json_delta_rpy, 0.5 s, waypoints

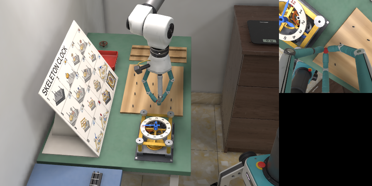R 571 -34 77, -1 -1 -100, -12 -99 1, 8, tips 0 -10 198, 10 6 199, -8 5 198. Base. Camera 770 931 946, -10 -76 -65, -99 15 -2

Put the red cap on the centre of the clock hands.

{"arm": {"position": {"x": 30.6, "y": 109.6, "z": 29.1}, "rotation": {"roll": 0.3, "pitch": -0.4, "yaw": -4.0}, "grip": 0.00, "thumb": {"thumb_x": 0.0, "thumb_y": 7.9, "thumb_z": -3.1}, "index": {"index_x": -10.2, "index_y": -6.7, "index_z": -4.0}, "middle": {"middle_x": 8.9, "middle_y": -6.0, "middle_z": -4.0}}, "base": {"forward": 0.0, "left": -0.1, "turn_left": 0.0}}
